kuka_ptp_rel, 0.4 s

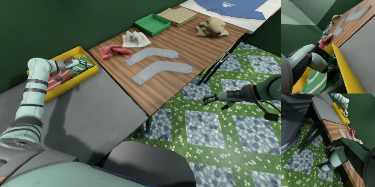R joints 42 79 -38 116 123 -67 -28, 426 -240 842, 0 -1 -100, 15 99 -1, 61, tips 13 3 105, 18 77 106, 4 77 105. L joints 16 50 23 80 110 -78 -31, 519 494 820, 29 -17 -94, -82 47 -33, 19, tips 13 -24 104, 17 -56 105, 4 -55 105. Torso joints 186. Base. Head 14 49. Camera 168 20 1287, 48 16 -86, 24 -97 -5

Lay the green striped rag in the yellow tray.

R: GRIP(61.4)
L: PTP_REL {A1 -0.32, A2 0.40, A3 0.29, A4 0.27, A5 0.46, A6 -0.25, A7 0.28}
L: GRIP(7.2)
L: SET_thumb({thumb_x 0.2, thumb_y -3.5, thumb_z 0.6})
L: SET_index({index_x 0.0, index_y 3.5, index_z 0.0})
L: SET_middle({middle_x 0.0, middle_y 5.8, middle_z 0.7})
